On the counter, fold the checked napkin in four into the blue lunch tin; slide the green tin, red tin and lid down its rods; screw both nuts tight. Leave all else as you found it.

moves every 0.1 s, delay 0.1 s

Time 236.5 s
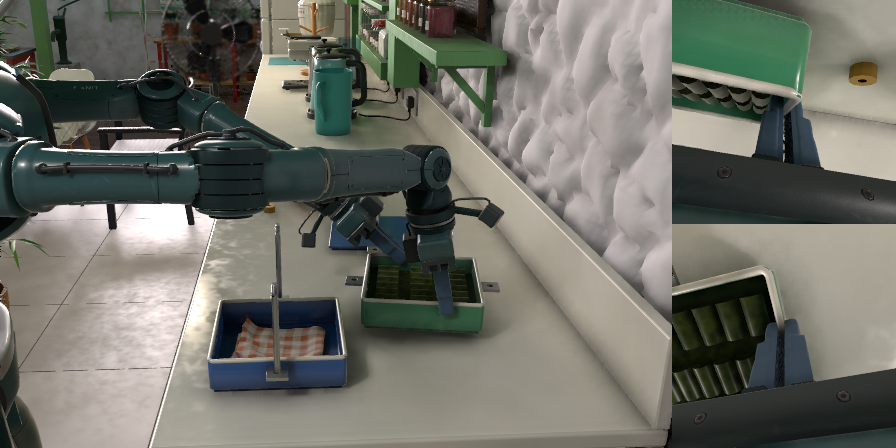C520 R538615491519598499489501401004e468554446 L527615535574567493509501600004e422555570

R498451500 L499451501
R497451500500501500500 L499451500
R495450499500502500500 L498450500500502500500
R491451499500503499500 L496451500500503500500
R483458498500505499500 L492458500500505499500
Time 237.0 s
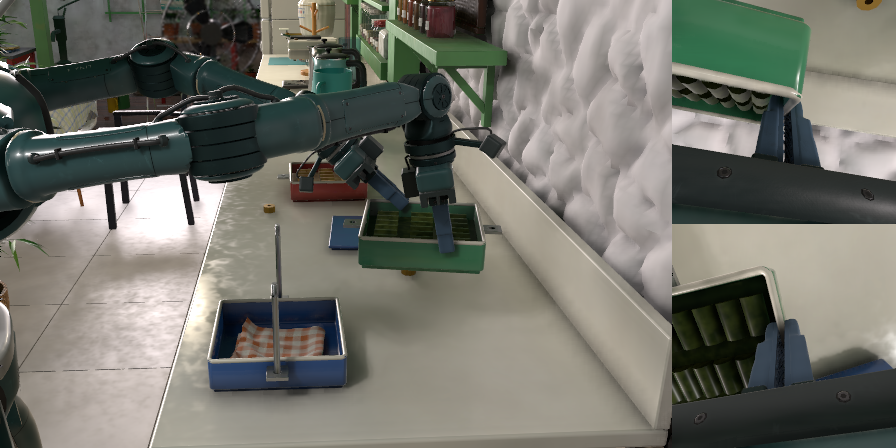C520 R536590490519598498488501401004e467543445 L526590535574567491512501599004e420542574

R474467496500508499500 L488468499500508500500
R462479495500513500500 L484480497500513500500
R453488494500516500500e491488468 L480489496500516500500
R447493494500517500500e490490469 L477495495500517500500
R445495495500518500500e490492473 L475496494500518500500
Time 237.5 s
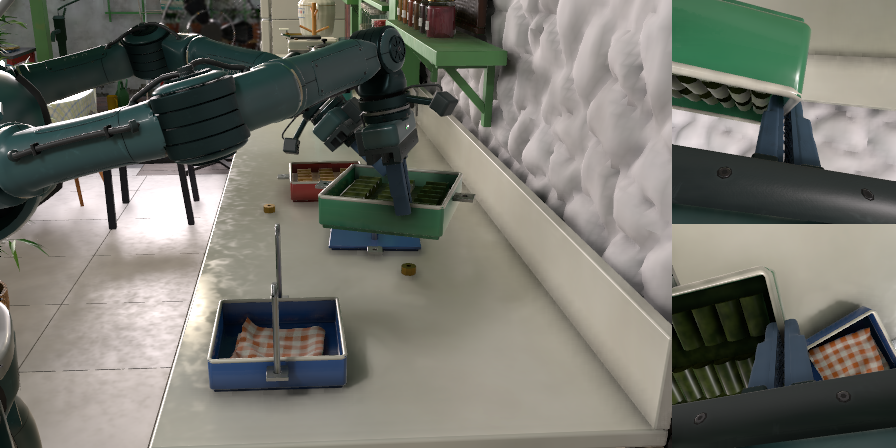C520 R518578488519598494466501406004e463535433 L518577534570566475533501594004e415536584

R444496496500518501500e491494478 L475498492500518500500
R445497497500518501500e492494482 L475498491500518501500
R445497498500518501500e493495486 L475499490500519500500
R445497499500519500500e494495490 L475499489500519500500
R444498501500519500500e495495493 L474499488500519500500
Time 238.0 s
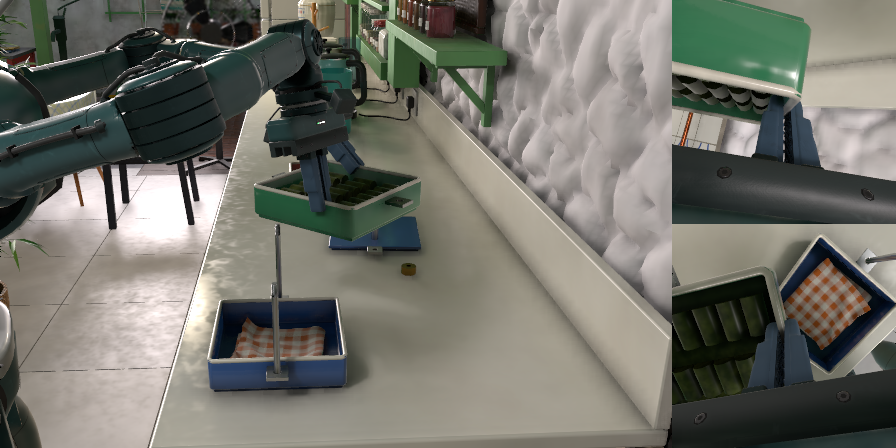C520 R490577486516598487437500422004e459531422 L505575530558566452563501578004e410540596

R445498502500518500500e495492496 L474499488500518500500
R446498502500518501500e496490500 L473500486500518500500
R446498503500518501500e497489502 L473501485500518500500
R447499505500518501500e499489507 L473501484500519500500
R451499506500517500500e499488509 L474501485500518500500
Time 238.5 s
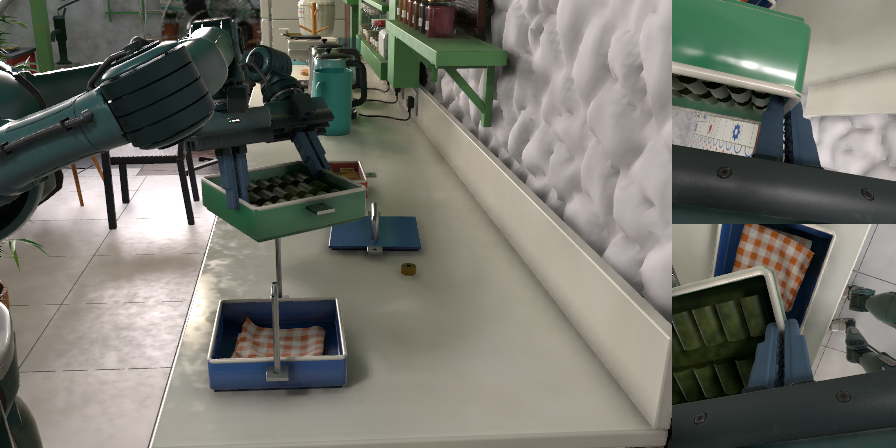C520 R461576486511598483414500449004e456527420 L491575523538566435586500551004e408546600

R469499504500510500500 L483500491500511500500
R488499501500503500500
L500501499
hold
B500500499
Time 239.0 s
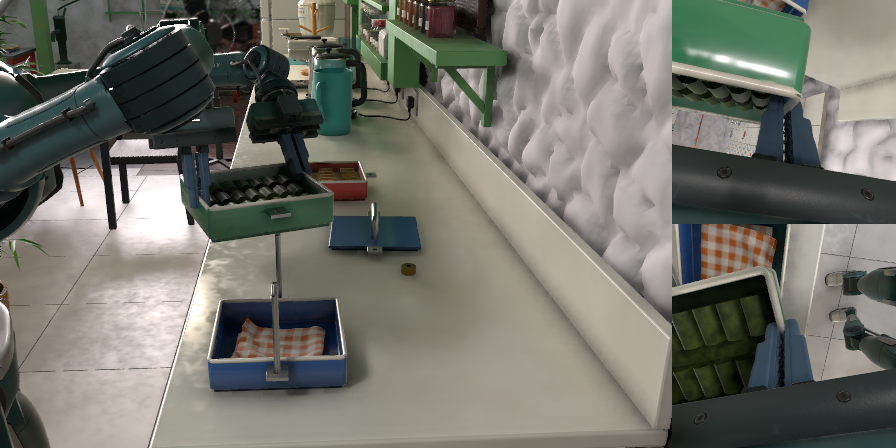C520 R451577487508598482408500461004e456524423 L485575520529566430592500539004e408549601

B500502490
B501506475
B502511457
B503514443
B504515435
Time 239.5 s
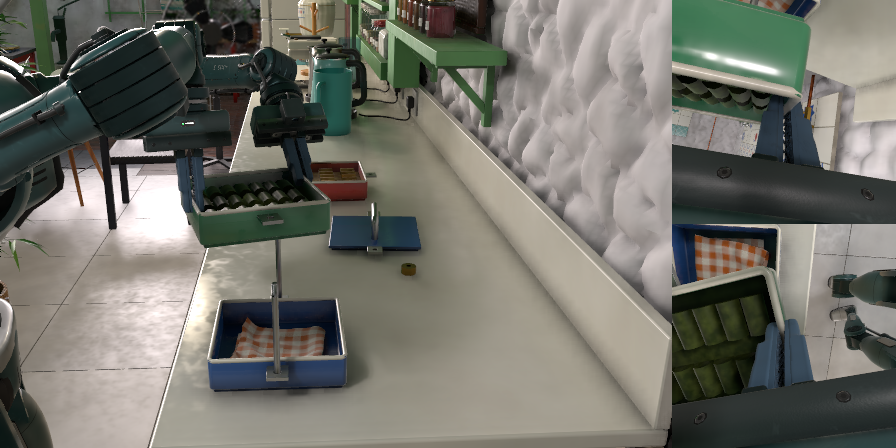C520 R449577482507598481405500469004e450524419 L486575511523566428595501531004e414549599

L500499500 B504516432
B504516435
B503514444
B503510458
B502506474
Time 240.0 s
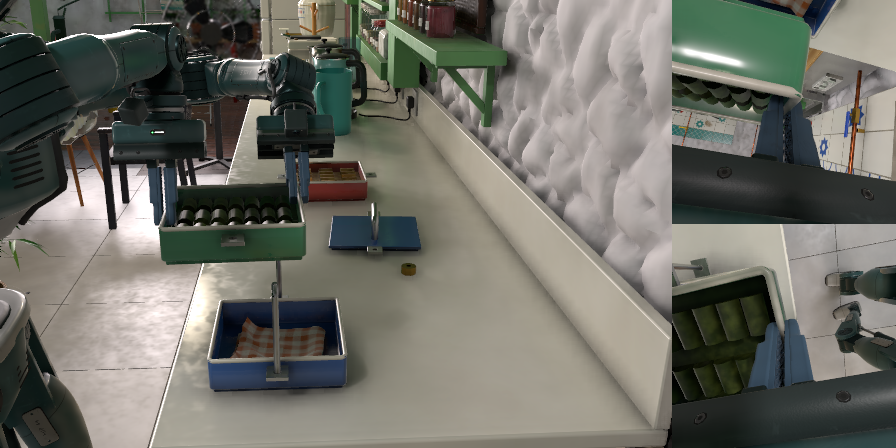C520 R442577470502598480400500491004e428524407 L484575490506566425600501508004e435549591

hold
hold
R499498501
hold
hold
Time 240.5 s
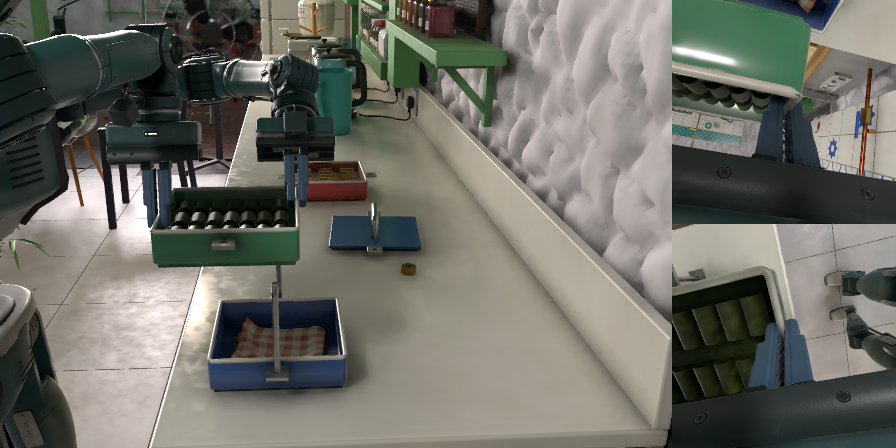C520 R441577468502598480400500494004e424524406 L484575487504566425600501506004e439549589

R513502500500500500500 L513502501500500500500
R525505501 L525504501
R530507501499500499500 L530507501
R527508500 L527507500499500499500
R519510500 L519510501
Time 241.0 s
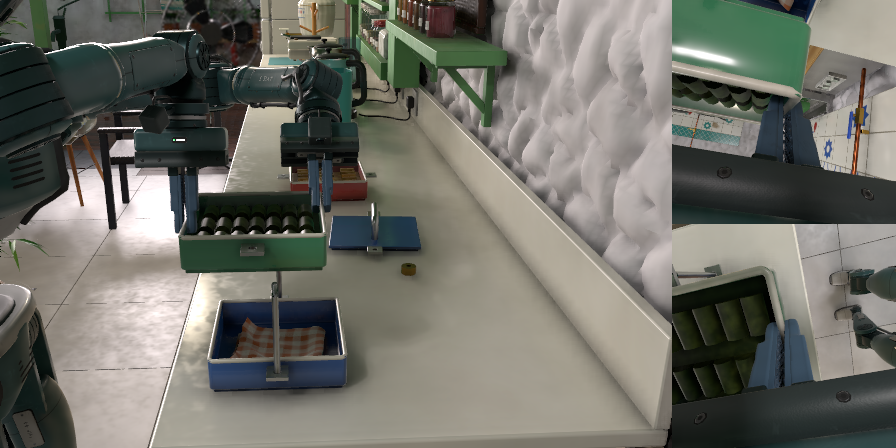C520 R451579468502598479400500494004e427526408 L494578487503565424600501505004e441551584

R512513500 L512513501
R506516500 L506516501
R502517500 L502517500
R500511500 L500511500
hold
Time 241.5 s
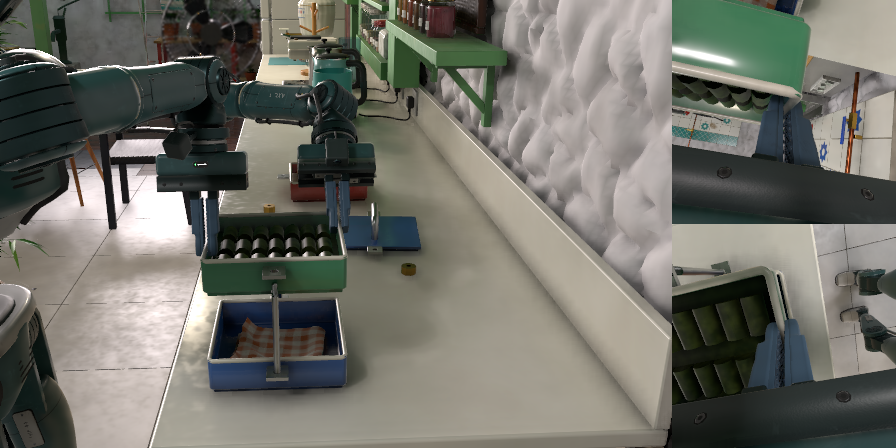C520 R456587469502598479400501494004e430530409 L499585487504565424600500505004e442556580

hold
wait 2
R500499501499500500500 L500501500
R500500501498500501500 L500502501499500501500
R499502501 L500504501
R499503501499500500500 L500504500
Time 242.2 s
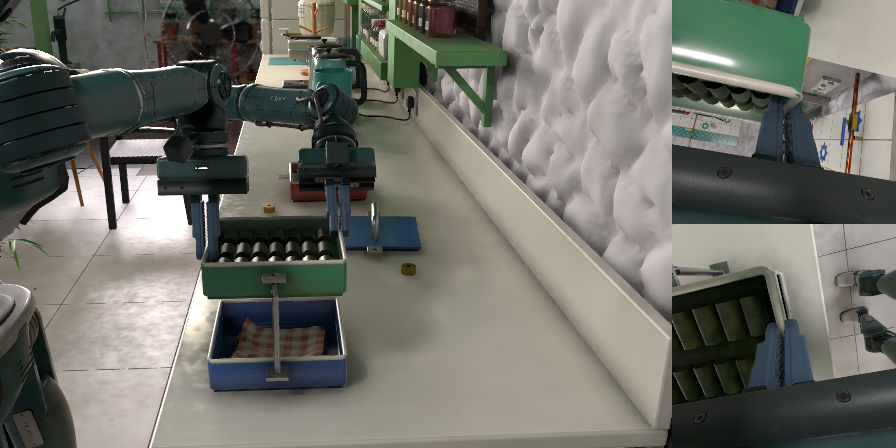C520 R456588469501598478400500494004e431530410 L499586488503564423600501505004e442558580

R499505500e500498501 L499505500
R500504501 L500504501500500500500
R500502501 L500502501
hold
hold
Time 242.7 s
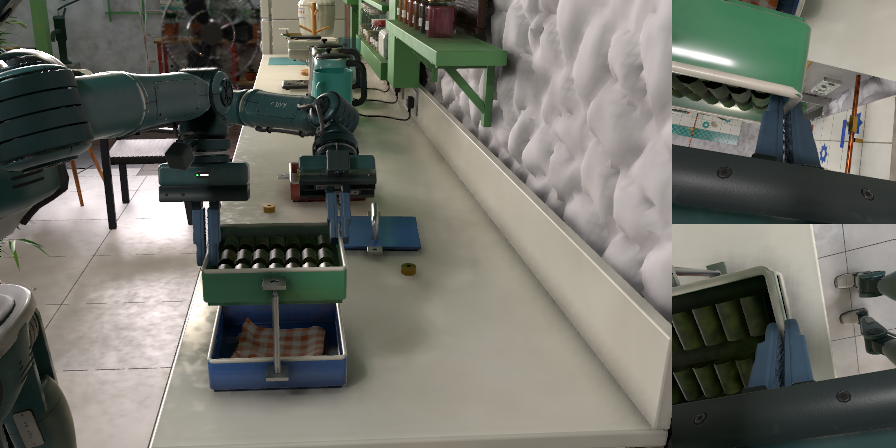C520 R456590469501597478400500495004e431530410 L499589487503564423600501505004e442559579

hold
hold
hold
L499498501
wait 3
R499508501 L499508501
R499517501 L499517501
R499522501 L499523501
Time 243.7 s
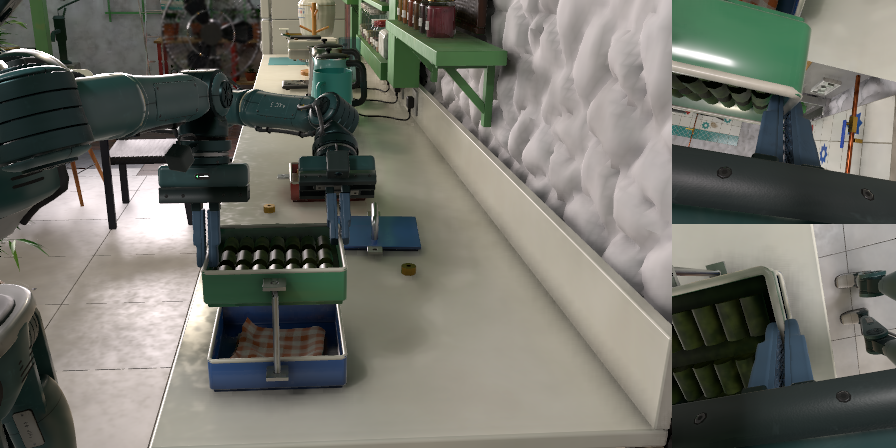C520 R456591469501598478400500495004e431531410 L499590487503564423600501505004e442560580

R500522501 L500522502
R500524500 L499523501
R500522500 L499521501
R499520500 L499519501
R499517500 L499516500
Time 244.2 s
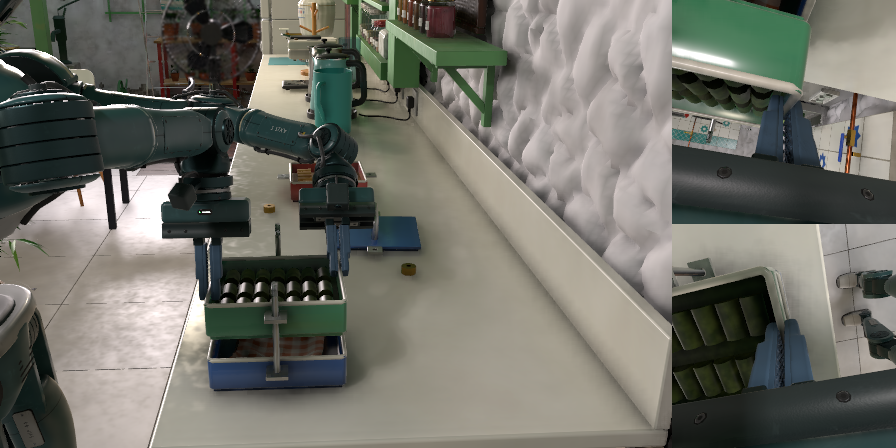C520 R456603469501598478400500494004e433536410 L499602488503564423600501505004e441566579

R499513500 L499512500
R499509500499500501500 L499508501
R499505500 L499505501
R500503500
hold
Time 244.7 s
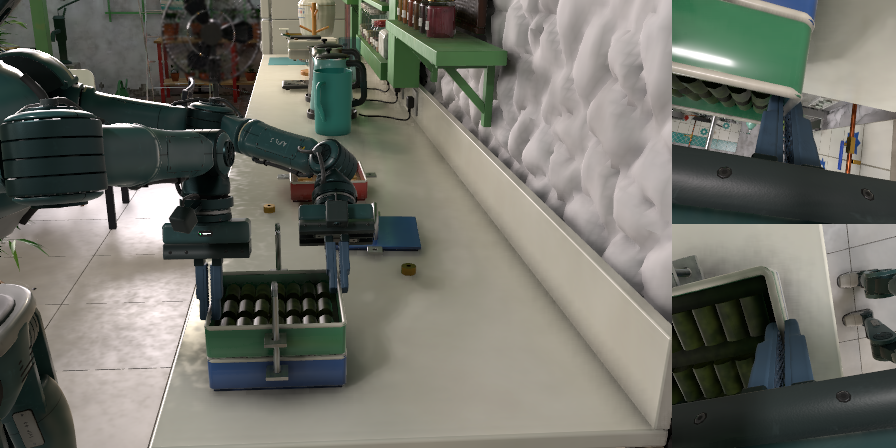C520 R456609469501598479400500495004e434539411 L499608487503565424600501505004e441569578

hold
R500501500499500500511 L500504501499500501511
hold
hold
hold
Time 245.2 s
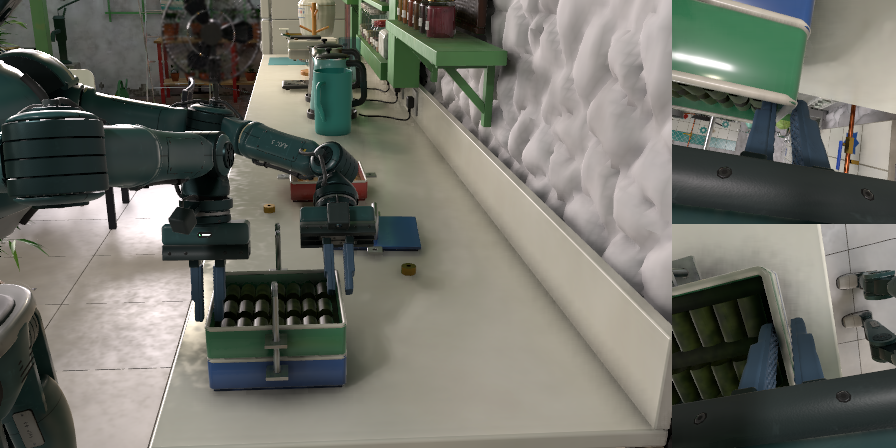C520 R455610469501597478400500495014e434540411 L499609488503564423600501505014e440570578

R502492500 L498492499
R502478501e496486500 L498477499
R501465501 L499464500
R499462500 L500461501
R500463500 L500461500
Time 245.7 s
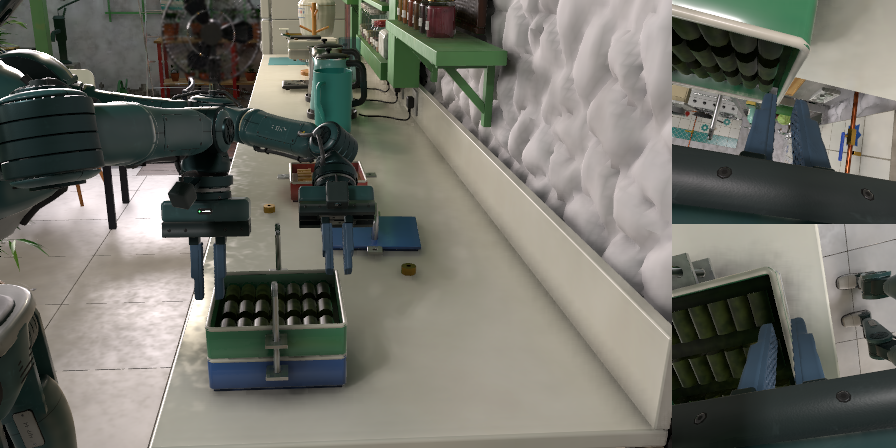C520 R456600469501597478400500495015e433535411 L499598488503564423600501505015e441566579

R501464499 L500461500
R501463500 L500461500
R500463500 L500461500
R500471500 L500470500
R500486500 L500485500
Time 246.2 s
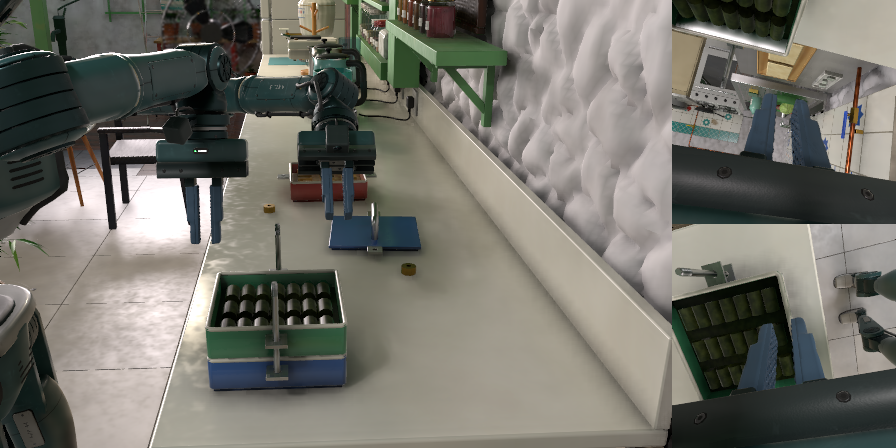C520 R456581469501597478400500495015e430528410 L498578488503564423600501505015e442555579

hold
hold
hold
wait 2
L501501499
hold
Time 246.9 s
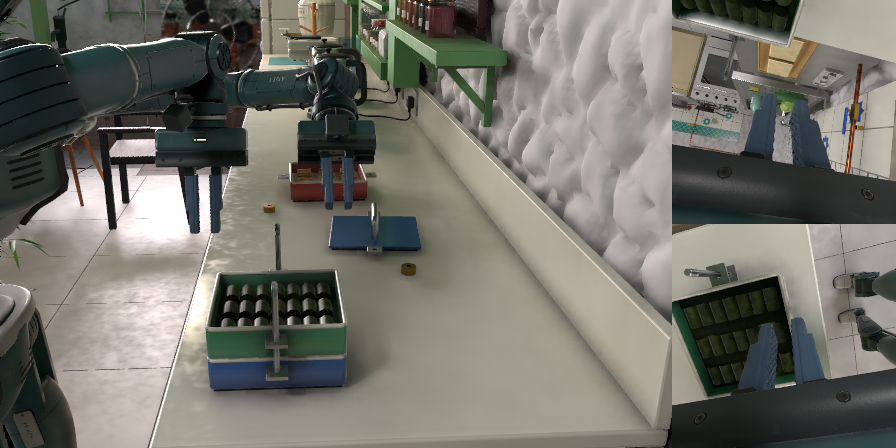C520 R456579469501597477400500495015e429526411 L498576488503564423600502505015e442553579

hold
hold
R520502508501488500503e507500509 L512503516505489503503e498489508
R541504515502477501500e514503518 L524506531510478506500e497481512
R551505520502472501500e518506523 L530506539511473507500e496479511
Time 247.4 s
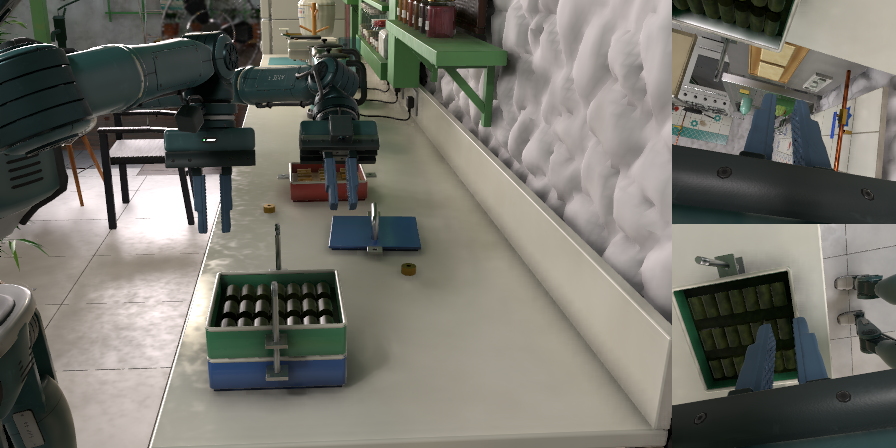C520 R461579471503598479401500484018e430526412 L502577491509568427599504515018e442552579

R552505520502470501500e518508525 L529507539511473507500
R551504519502470500500 L529506539510472506500
R551504519502471500500 L529505538509471504500
R551504519501471499500 L529505539508471503500
R552505520500470498500 L528505539508471502500
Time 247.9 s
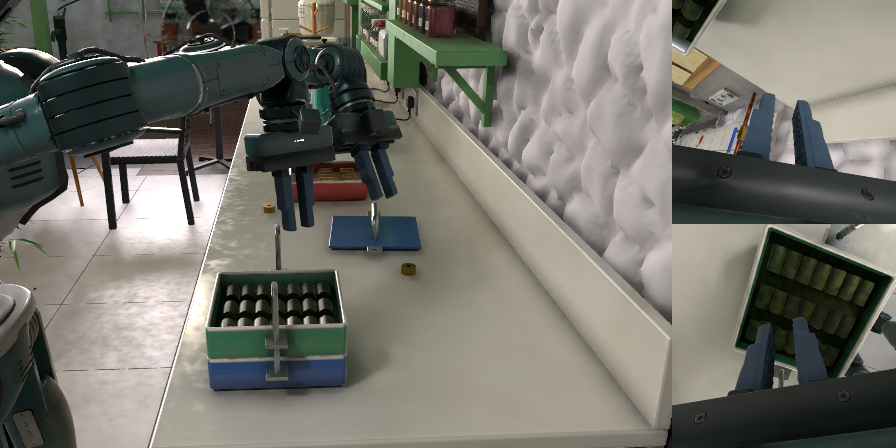C520 R488581481510598486422499437018e440531425 L517581512532581451578507563018e440542583

R552504520500470498500 L528505539507470501500
R548504518500472498500 L526504536506472500500
R530502511500482498500 L516503523503482500500
R511501505 L506501508
R502499501 L500499500
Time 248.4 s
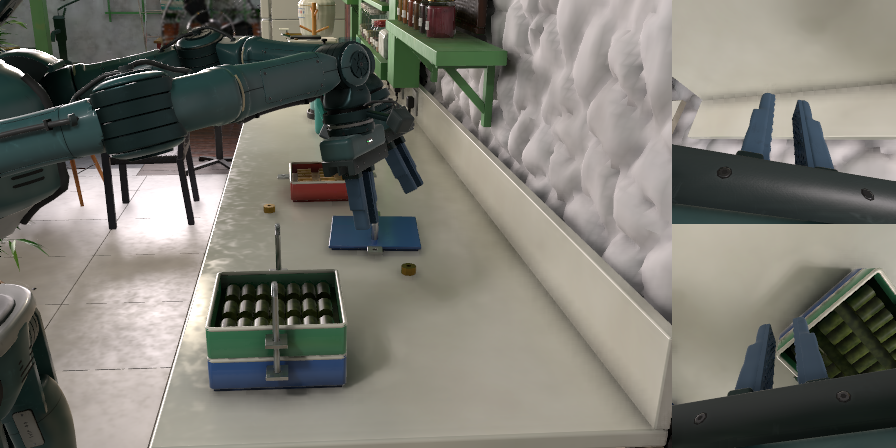C520 R509583489517598492455500411018e446536441 L529583528546586476544502590018e440538580

hold
hold
hold
hold
B500501501
B501505505
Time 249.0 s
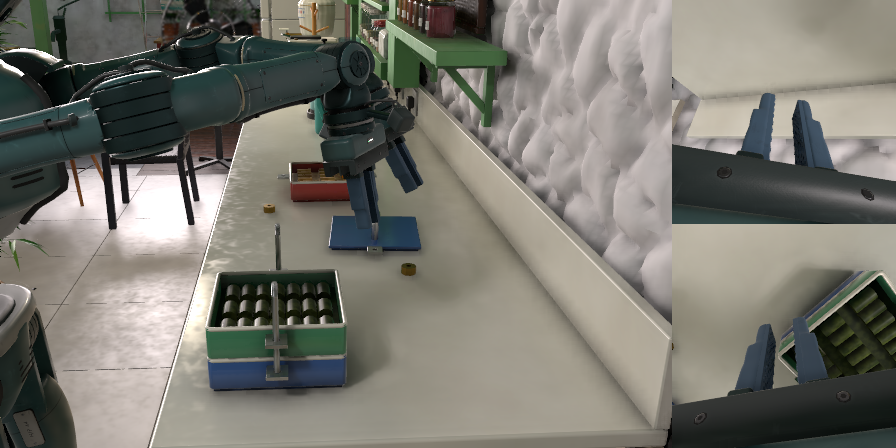C520 R509583490518598492455501410018e446536441 L529583528546586476544501590018e440538580

B501512510
B502518515
B503524520
B503528524
B503532527
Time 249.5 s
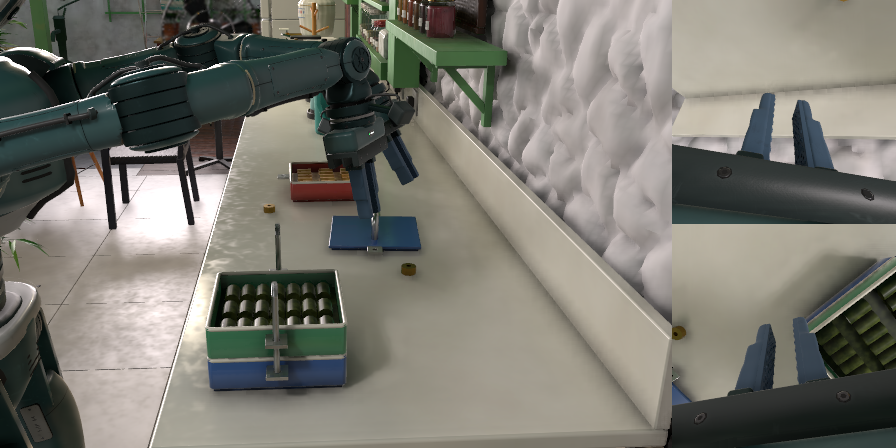C520 R510583503518598493459501409018e449536452 L528583542547586478541501591018e437538590

B504534529
B504536531
R500500500 B504537531
B503536531
B503534529
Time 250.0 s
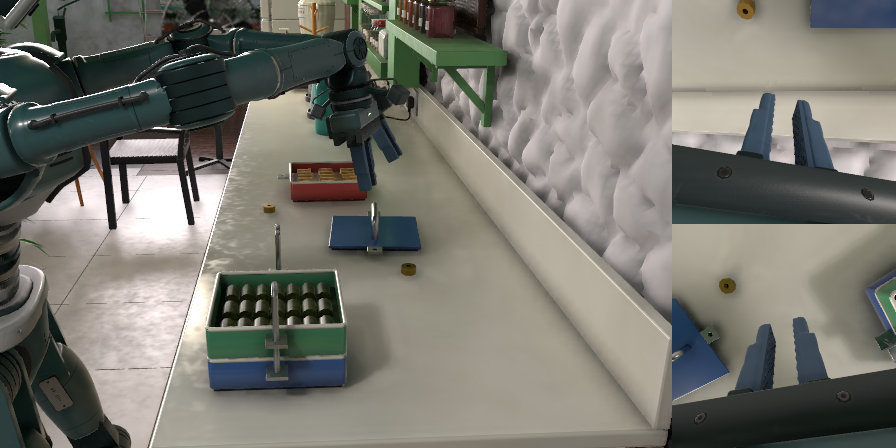C520 R510583538519598495469501405018e455536481 L524583579549586483531501595018e428538617

B503531527
B503527523
B503523520
B502518515
B501512510
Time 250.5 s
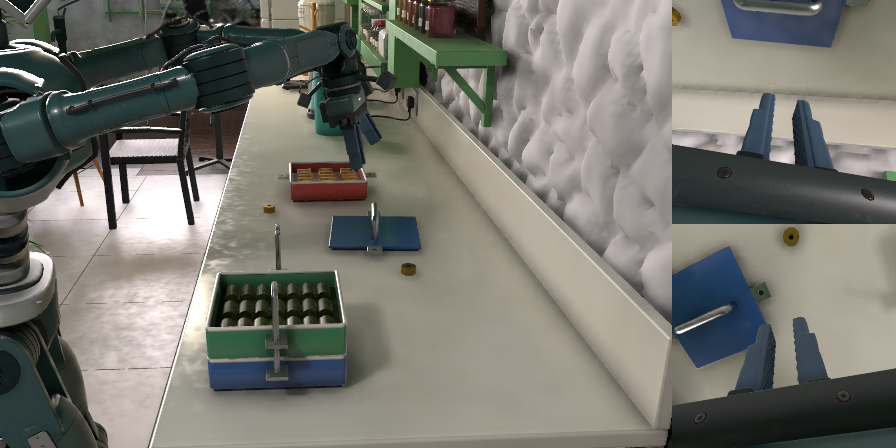C520 R507583568519598496478501402018e458536506 L517583610550586488522501598018e418538639

L500500499
B501503503
B503507507
B506514513
B509521519
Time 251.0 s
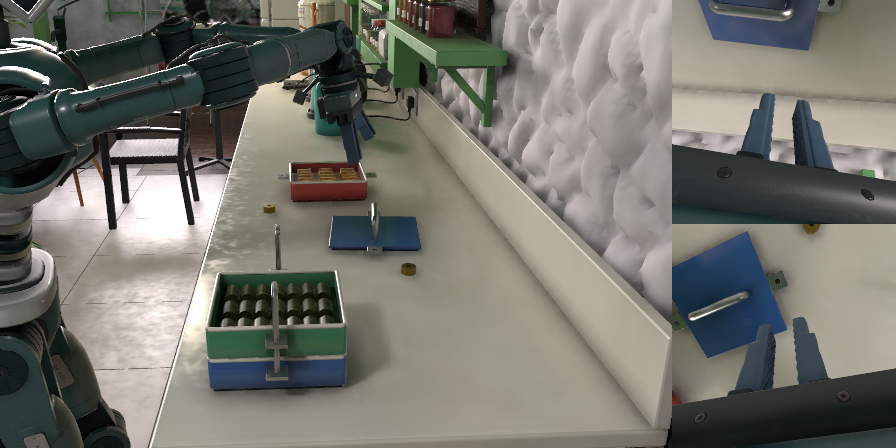C520 R506583575519598497481501402018e458536513 L515583617551586489519501598018e415538645

B510526524
B512531528
B513534530
B514536532
B513537533
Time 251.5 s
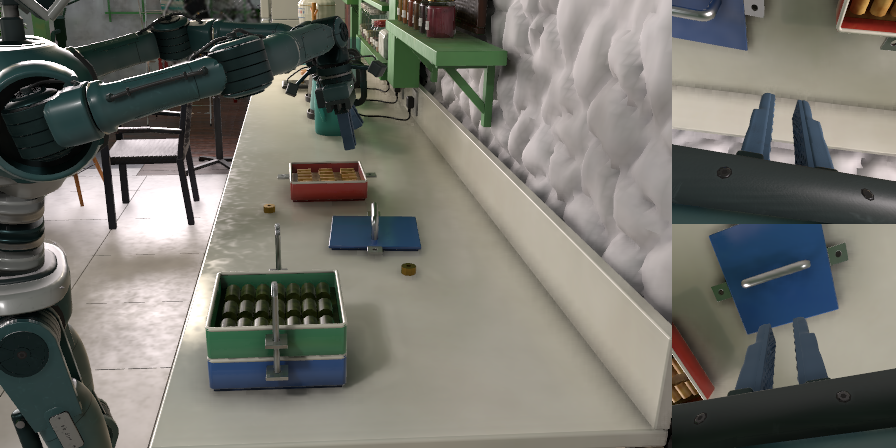C520 R504583604519598499490501401018e462536537 L509583647551586494510501599018e408538665

B513536533
B513534531
B512531529
B510527525
B508522521
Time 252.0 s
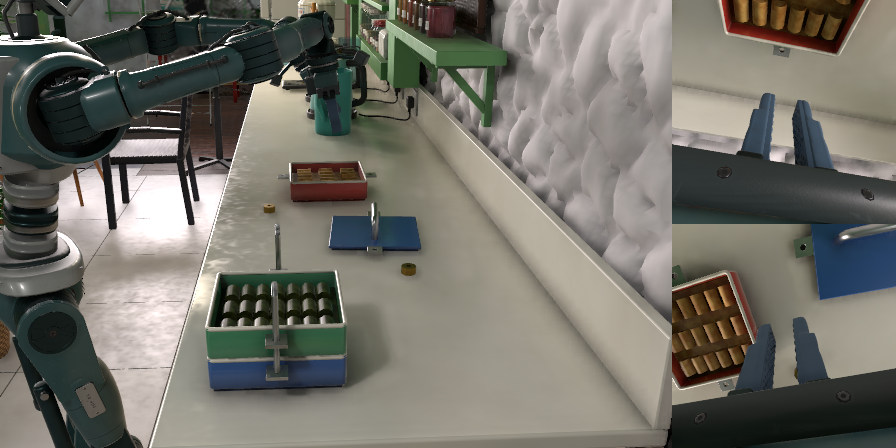C520 R497583642520598501501501400018e463536570 L498583685552586499499501600018e394538690

B507517515
B504510509
hold
hold
R500502498 L500502498 B500500500
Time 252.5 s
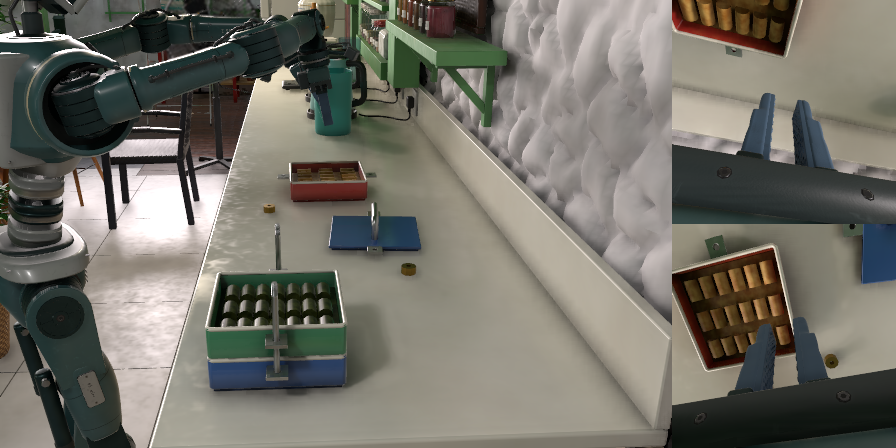C520 R493583657519598502506501400018e463536583 L491583700552586502494502600018e388538700

R500518500 L500518500
R500535502 L500535502
R501544501 L501544501
R502543499 L502543499
R501543499 L500543499
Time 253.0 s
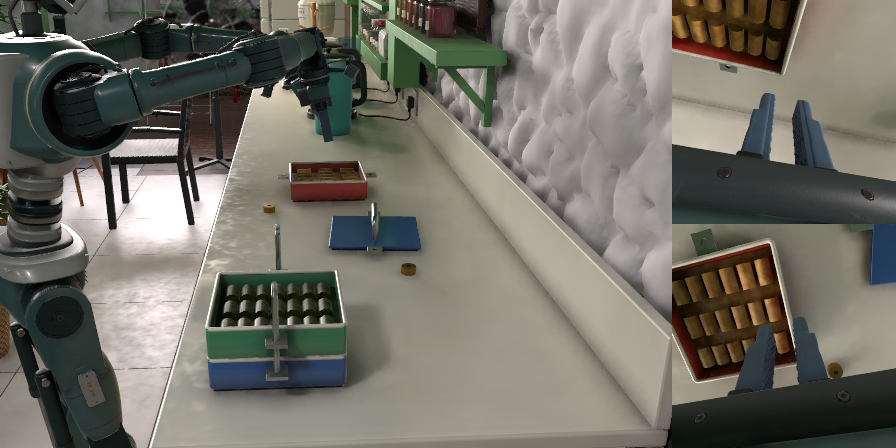C520 R493595657519598502506501400018e464541583 L491595700552586502494501600018e388543701

R500540500 L500540500501500500500
R500526500 L500526500
R500509500
hold
hold
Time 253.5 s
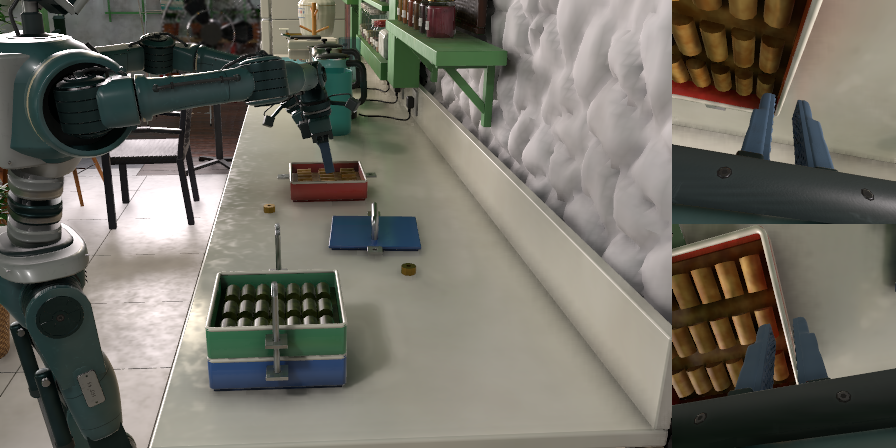C520 R494611657519598502506501400018e465549583 L492611700551586503493500600018e390551701

L500500500
hold
R500504500 L500504500
R500511501 L500512500
R500517501 L500518501
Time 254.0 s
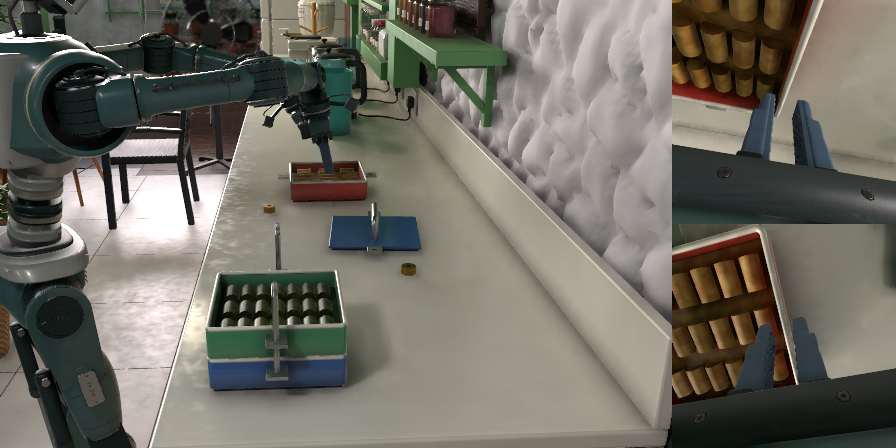C520 R494612657519598502506501400018e465549583 L491611700552586503493500600018e390551701

R501517501 L501518501
R501515500 L501515501
R500514500 L500514500
R500510500 L500510500
R500505500 L500505500
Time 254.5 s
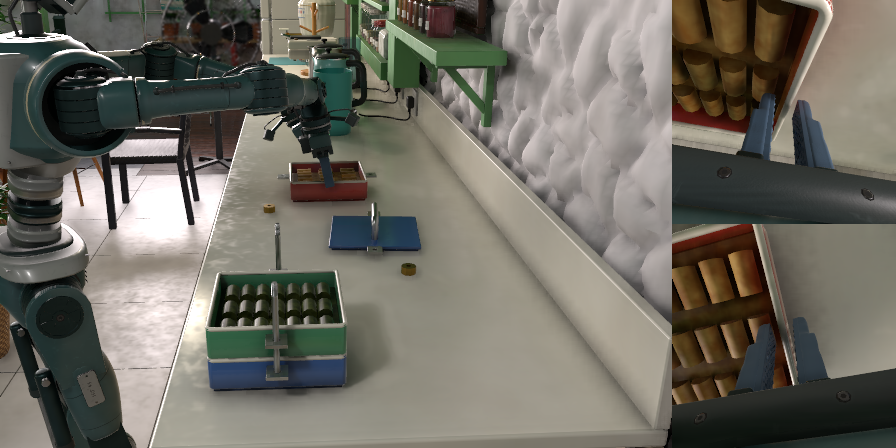C520 R494620657519598502506501400018e465553584 L492620700551586503493501600018e390556700

hold
hold
R500503500500500500482 L500503500500500500482
hold
hold
hold
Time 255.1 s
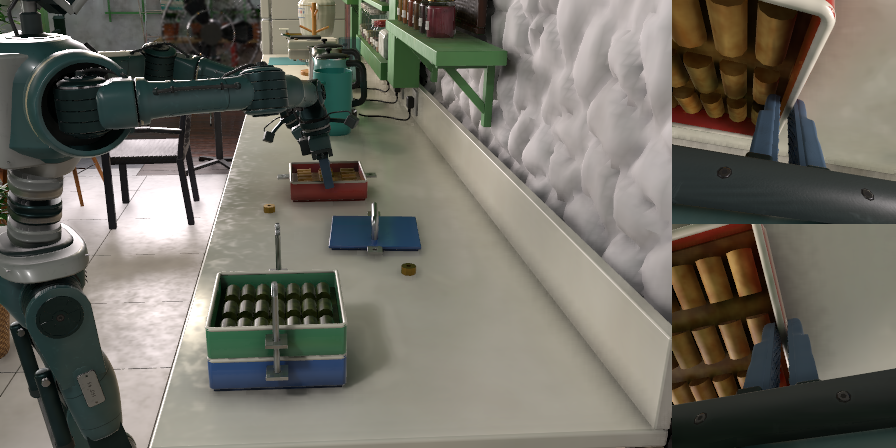C520 R494621657520598502506501400004e465554584 L492620700552585503493500600005e390556701

L500501499
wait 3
R500490499 L500490499
R500479499 L500479499500500500500
R500466499 L501465500
R498458499 L499459499
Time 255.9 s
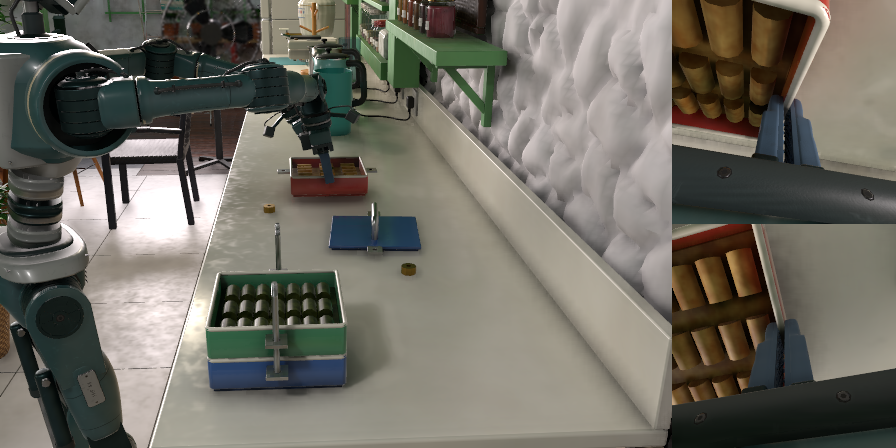C520 R494616657519598502506501400004e465552583 L492615700552586503493501600004e390554701

R496455498500501500500 L498455498500501499500
R493455495500503500500 L497456495500503500500
R487456490501506500500 L496457490501506500500
R481457485501509500500 L494458485501509500500
R475460482500511500500 L492461481500511500500
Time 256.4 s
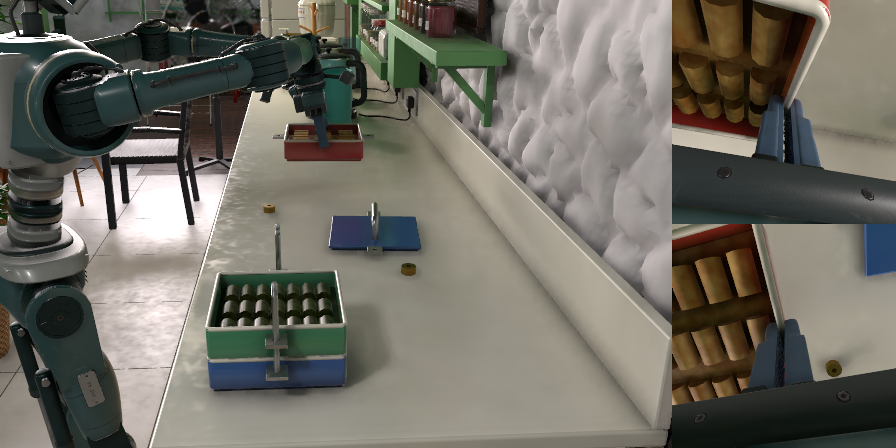C520 R490593653520598501500501400004e465541580 L490593697552585500500500600004e388543702

R472464480500513500500e498476482 L491465478500513500500
R468471478500514500500e498479481 L490472475500514500500
R465478476500516500500e499483480 L489478471500516500500e495488501
R462484475501517500500e499487481 L488485468500517500500
R461488475500517500500e499489483 L488490466500517500500
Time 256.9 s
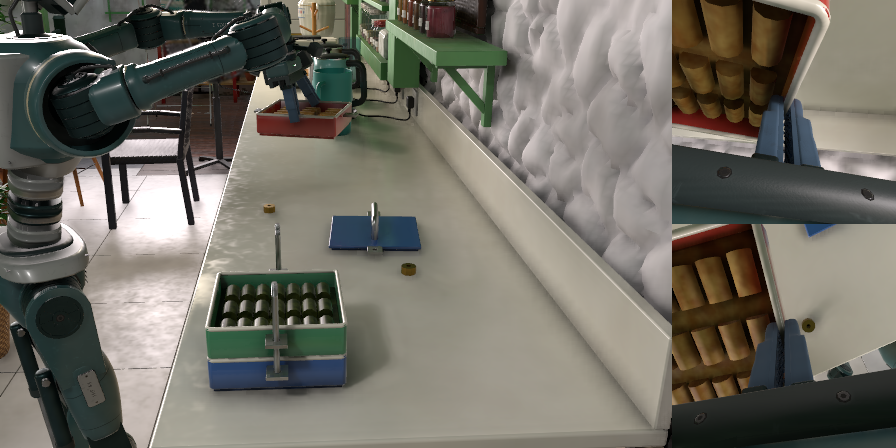C520 R473578642519598496474501403004e465530570 L485578684550585486525501597004e384536704

R462493476500517500500e498490486 L487494465500517500500
R462496477500517500500e498491487 L487497465500517500500
R461498478500517500500e498492489 L486499464500518500500
R464498480500516500500e498493491 L487499466500516500500
R477499487500510500500e498495494 L491499478500510500500
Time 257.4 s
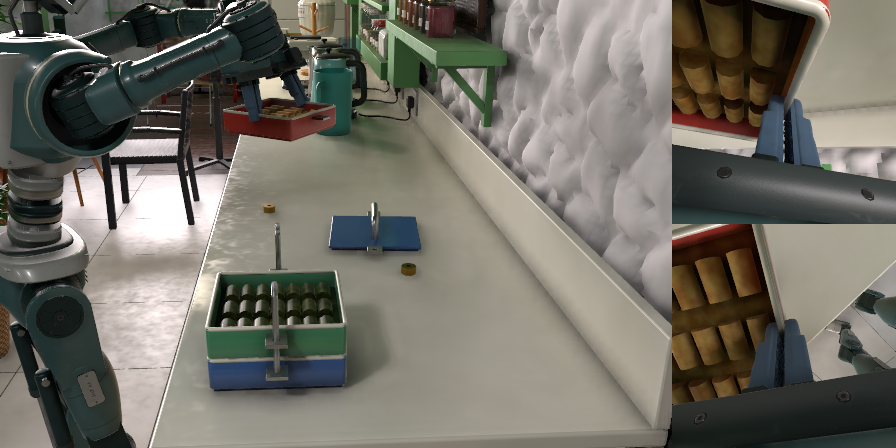C520 R454576629517598489445500416004e464525563 L478575666544585471555501584004e383535705

L497500492
hold
hold
L500499500
R498498500501500500500
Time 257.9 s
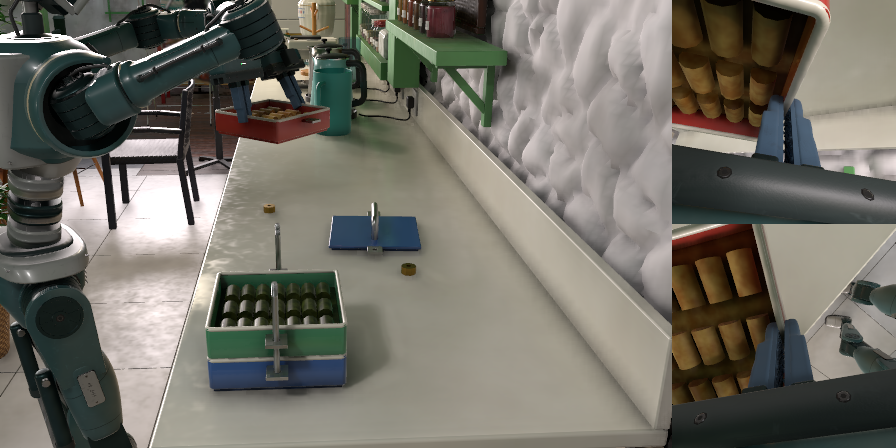C520 R450576627516598488440500420004e463524562 L477576662542585468560501580004e384536704

L500498499
hold
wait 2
B499498496
B498493486
R500499499 B495486471
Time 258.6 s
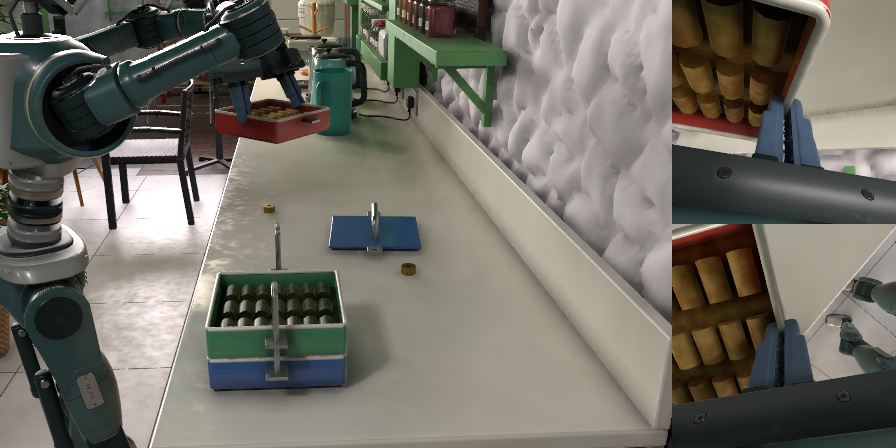C520 R450576627516598488440500420004e463524561 L477575661542585468560501580004e384536704

B493479457
B490473444
B489469436
B487467431
B487467430
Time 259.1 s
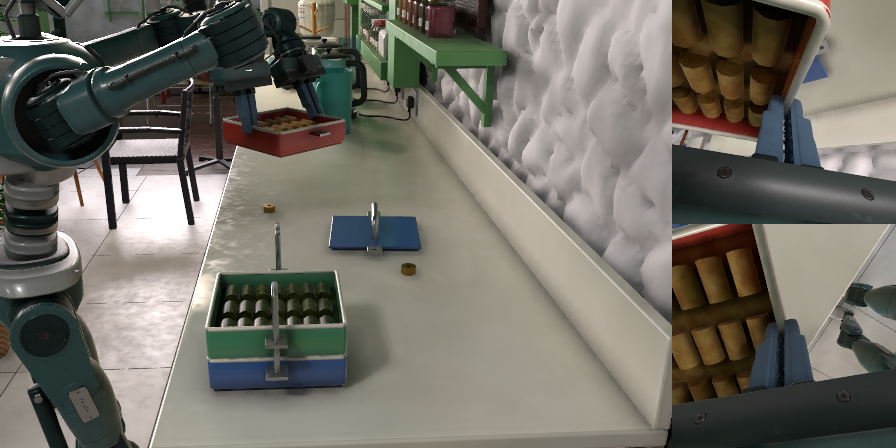C520 R456576598514598486428500431004e458524531 L489575628536585462572501569004e404536685

B488469433
B490472441
B491477451
B493483464
B496490478
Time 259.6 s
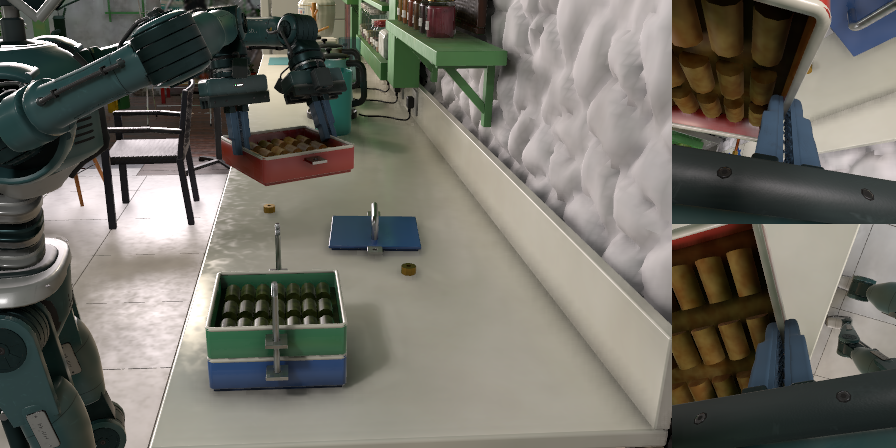C520 R456576557510598484414501449004e443524492 L494575579526585455586501551004e425536654

B499495490
B501494489
B502488477
B503481461
B503474449
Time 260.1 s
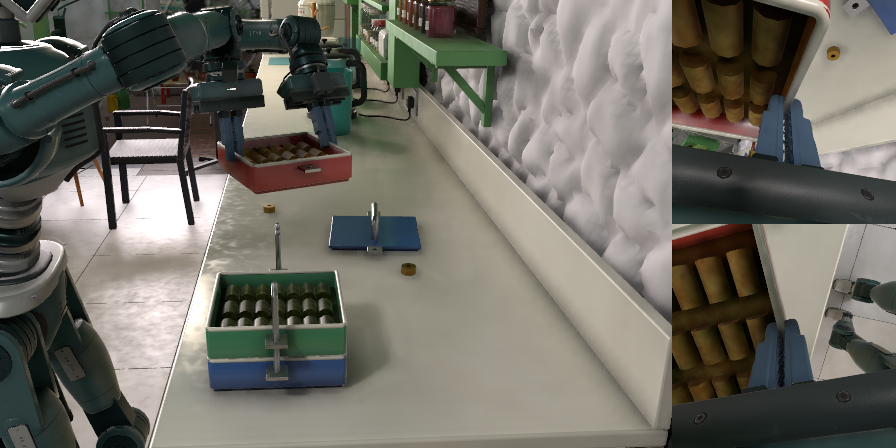C520 R455576546509598482411500455004e437524481 L495575565523585452589501545004e431536644

B502469440
B502465434
B502465431
B503466434
B503469438
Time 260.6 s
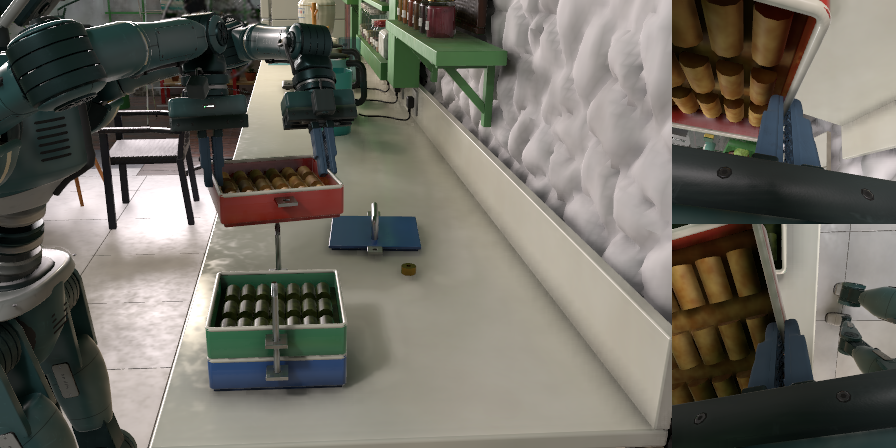C520 R451576507505598481403500476004e419524448 L494575517512585449597501524004e448536609

L499498501499499499500 B502473447
B502478457
L499498502 B501485471
B501493485
hold
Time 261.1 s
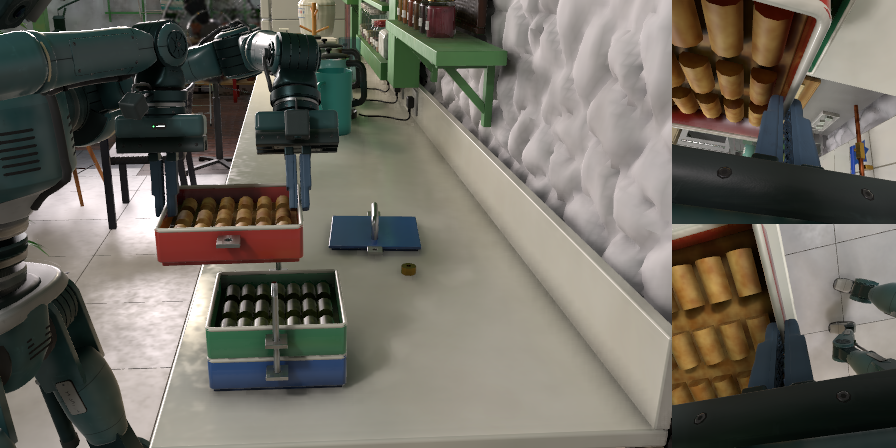C520 R441576477502598480400501494004e400524425 L485575479503585448600500506004e457535578

hold
hold
hold
R512501500500500500500 L512502500
R525504502499500500500 L525505502499500500500
